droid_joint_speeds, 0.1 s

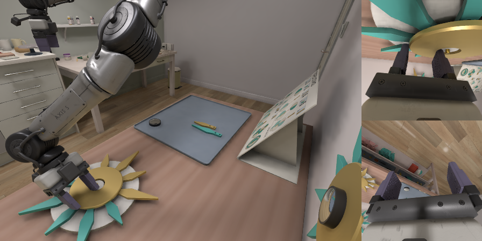R joints 72 22 -93 83 -105 78 -117, 553 -81 319, 0 0 -100, 0 -100 0, 94. L joints 26 37 -52 44 42 -81 -31, 357 524 47, -47 32 -82, -61 -79 4, 48. Torso joints 701. Base. Camera 188 863 451, -21 -83 -52, -97 23 2

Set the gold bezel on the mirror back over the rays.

[0.00, 0.00, 0.00, 0.00, 0.00, 0.00, 0.00, 0.00, 0.00, 0.00, 0.00, 0.00, 0.00, 0.00, 0.00, 0.32, 0.000, 0.000, 0.000, 0.00]
